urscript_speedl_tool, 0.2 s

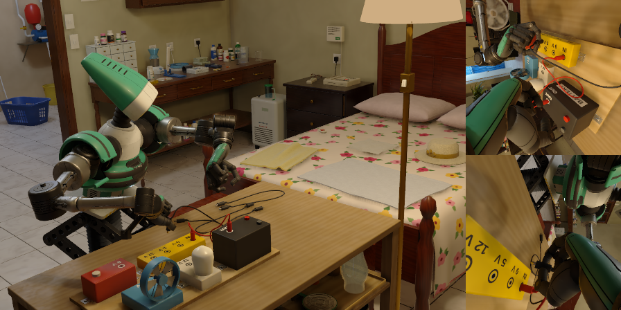R -216 717 1561, 57 72 39, -55 -2 84, 1, tips 18 37 106, 19 60 107, 6 45 62, -10 43 56, -22 42 50. L -38 628 1622, 52 70 -49, 81 -23 54, 11, tips 18 -28 106, 17 -65 108, 7 -43 74, -10 -40 66, -21 -39 60. Camera 815, -1 31 95, 100 5 0

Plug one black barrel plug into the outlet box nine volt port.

speedl(in_tool([-0.012, -0.106, 0.049, -0.01, -0.23, -0.10]), a=5) # right
rq_move(255) # right
set_thumb([0.004, 0.021, -0.015]) # right
set_index([0.003, -0.015, -0.015]) # right
set_middle([0.000, 0.000, 0.000]) # right
set_ring([0.000, 0.000, 0.000]) # right
set_little([0.000, 0.000, 0.000]) # right
speedl(in_tool([0.000, 0.000, 0.000, 0.00, 0.00, 0.00]), a=5) # left
rq_move(226) # left
set_thumb([0.000, 0.000, 0.000]) # left
set_index([0.000, 0.000, 0.000]) # left
set_middle([0.000, 0.000, 0.000]) # left
set_ring([0.000, 0.000, 0.000]) # left
set_little([0.000, 0.000, 0.000]) # left
